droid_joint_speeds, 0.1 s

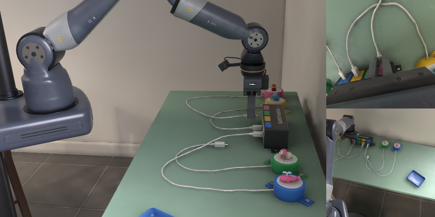R joints 26 63 53 0 64 6, 599 -257 38, -1 1 -100, 53 85 0, 12. Torso joints 496. Base. Camera 8 -1176 492, 31 88 -37, 93 -35 -6

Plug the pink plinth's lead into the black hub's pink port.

[0.01, 0.06, -0.13, 0.00, 0.06, -0.01, 1.00, 0.000, 0.000, 0.000, 0.00]
